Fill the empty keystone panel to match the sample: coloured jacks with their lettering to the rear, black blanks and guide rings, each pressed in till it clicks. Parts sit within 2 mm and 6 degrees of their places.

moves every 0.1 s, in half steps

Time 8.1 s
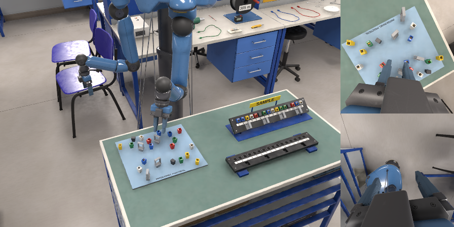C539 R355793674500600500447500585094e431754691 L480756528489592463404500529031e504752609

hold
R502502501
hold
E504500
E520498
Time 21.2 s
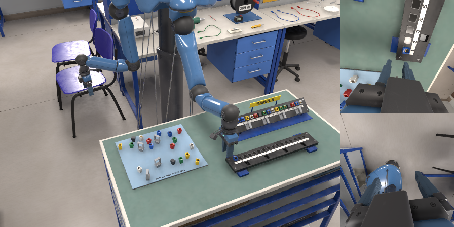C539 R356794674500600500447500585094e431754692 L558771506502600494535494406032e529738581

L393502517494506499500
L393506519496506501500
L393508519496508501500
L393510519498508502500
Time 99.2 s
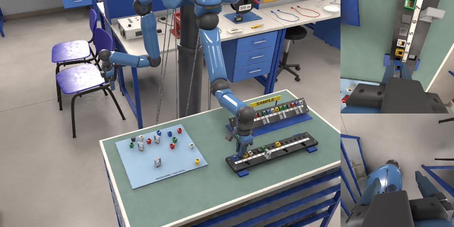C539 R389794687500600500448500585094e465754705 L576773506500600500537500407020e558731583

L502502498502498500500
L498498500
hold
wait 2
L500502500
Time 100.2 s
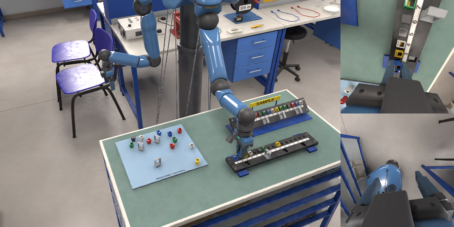C539 R389794688500600500448500585094e465754705 L577775506500600500538500407020e558730583

L500510502
L500510500
L500512500
L500512500
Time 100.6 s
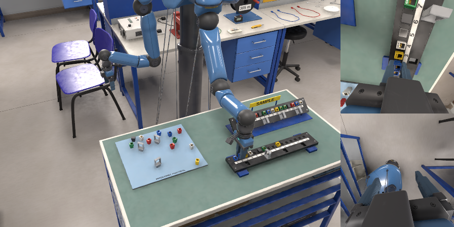C539 R389794688500600500448500585094e465754705 L577777506500600500538500407020e558731583

L500512500
L500510500
L498510500
L498510500
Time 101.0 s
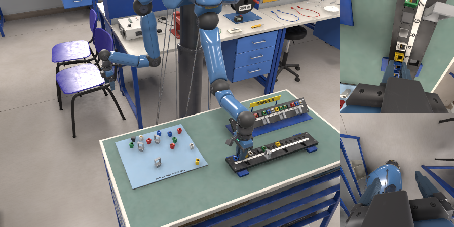C539 R389794688500600500448500585094e465754705 L577779506500600500538500407020e558731583

L500516500
L500520500
L500524500
L498528500
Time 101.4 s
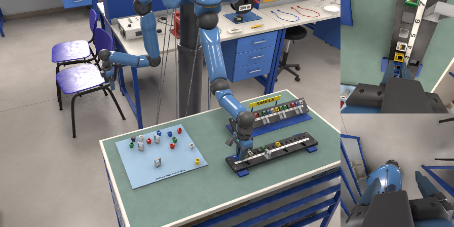C539 R389794688500600500448500585094e465754705 L577780506501600499538499407020e558731583

L501504496
L500504498
hold
hold
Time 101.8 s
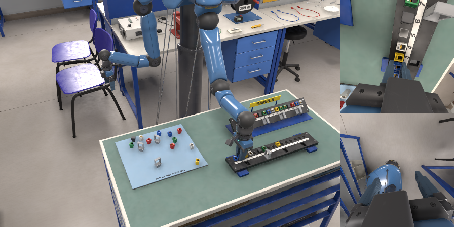C539 R389794688500600500448500585094e465754705 L577780506500600500538500407020e558731584

hold
hold
L500500500
L500496500
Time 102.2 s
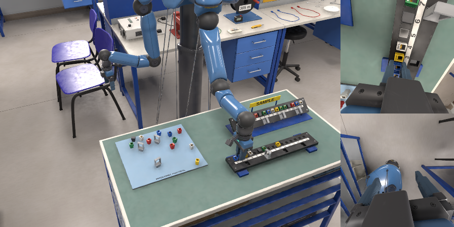C539 R389794688500600500448500585094e465754705 L577780506500600500538500407020e558731583

hold
L498494500
hold
hold
L500498502
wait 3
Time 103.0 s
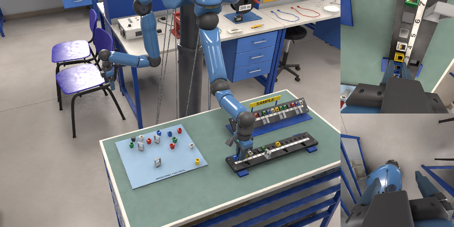C539 R389794687500600500448500585094e465754705 L577780506500600500538500407020e558731584

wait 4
L500498500500500500512
hold
hold
hold
L500500502
hold
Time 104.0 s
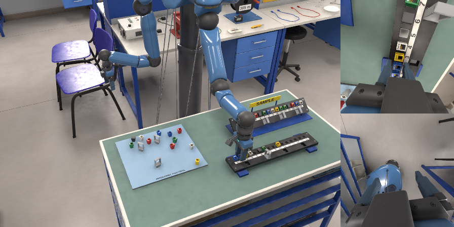C539 R389794688500600500448500585094e465754705 L577779507500600500538500407032e558731584

L500496500
L500480500
L498466500500502502500
L487466504500508502500
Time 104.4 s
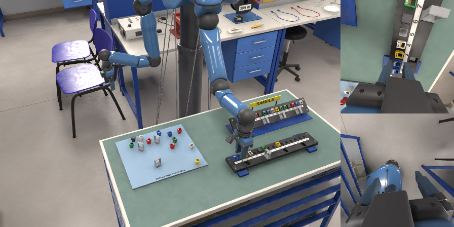C539 R389794687500600500448500585094e465754705 L576775507500600500537500407032e558731583

L472474507498514500500
L447484515494526499500
L423490521494536499500
L404496526494546497500
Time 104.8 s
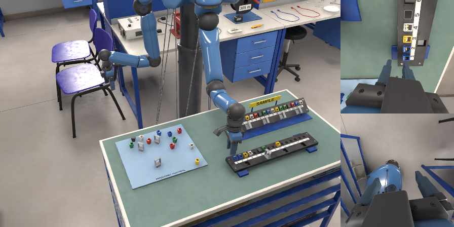C539 R389794688500600500448500585094e465754705 L563771510500600496515496401032e553735587

L396498528494552497500
L391502532494554499500
L391504532496554499500
L391506532498554498500
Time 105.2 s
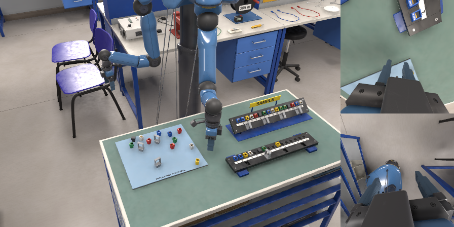C539 R389794688500600500448500585094e465754705 L539772517500600492474492404032e543742596

L391506532500554498500
L391508532500552498500
L391508532500552498500
L391508534500554500500
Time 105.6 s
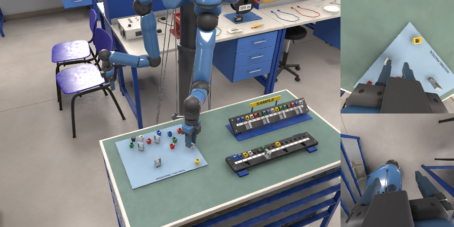C539 R389794687500600500448500585094e465754705 L518773523499600492442493419032e535744601

L395506532500552500500
L412506527502544498500
L431504521502534498500
L455504512504522499500
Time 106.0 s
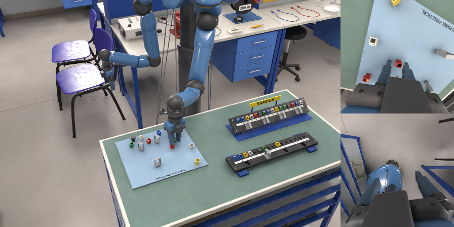C539 R389794688500600500448500585094e465754705 L497775530498600494417495445032e528744603

L474502508504512499500
L489500504
hold
hold
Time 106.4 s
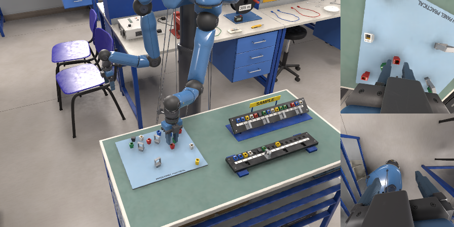C539 R389794687500600500448500585094e465754705 L495775530498600495415496447032e526743602

L502514502504500499500
L502528502509498497500
L502530502507498497500
L502524500504500499500
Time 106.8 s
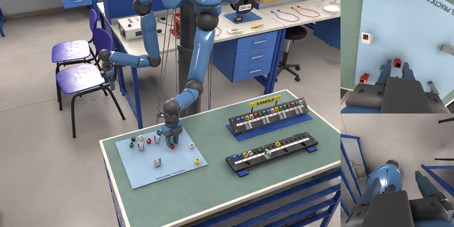C539 R389794687500600500448500585094e465754705 L495781531500600500415500447032e526743601

L500518500
L500510500500500500468
hold
hold
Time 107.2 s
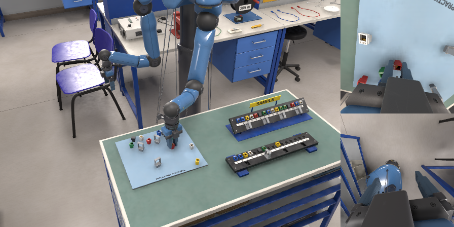C539 R389794688500600500448500585094e465754705 L495782531500600500415500447020e526743602

hold
hold
L500498500
L500492500498500502500
L500478500493500503500
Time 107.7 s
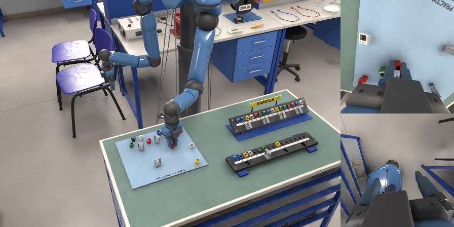C539 R389794687500600500448500585094e465754705 L495781531499600499415499447020e526743602

L502470498487498506500
L511468498487494506500
L527472499487490506500
L555478499489480506500
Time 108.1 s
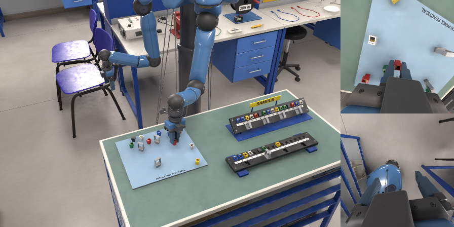C539 R389794688500600500448500585094e465754705 L499775530495599489419489442020e529745605

L582480498491468505500
L604482500493460505500
L616486500495456503500
L622488497495454503500
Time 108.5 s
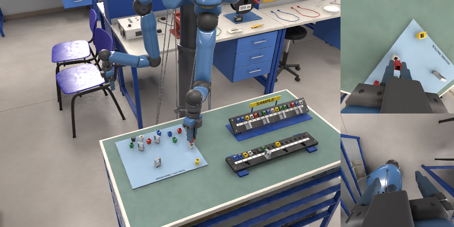C539 R389794688500600500448500585094e465754705 L522771530496598482441483421020e537748610

L623488493498454502500
L621490491500454502500
L620492488500454502500
L620494484500452502500
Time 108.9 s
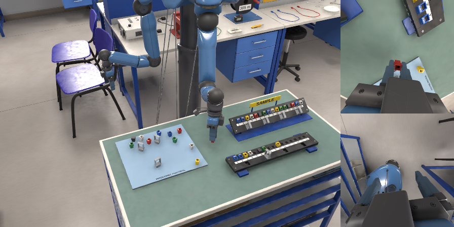C539 R389794688500600500448500585094e465754705 L546769528499598481468481407020e545749610

L621494481502452502500
L620494476502454502500
L619498472504454503500
L616502465506454503500
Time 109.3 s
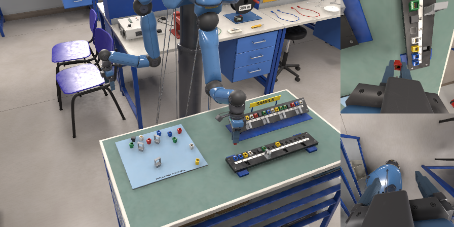C539 R389794688500600500448500585094e465754705 L575769522503599484508484402020e553745603

L610504462508456503500
L592506463511462506500
L570512470513470506500
L544518479515480505500
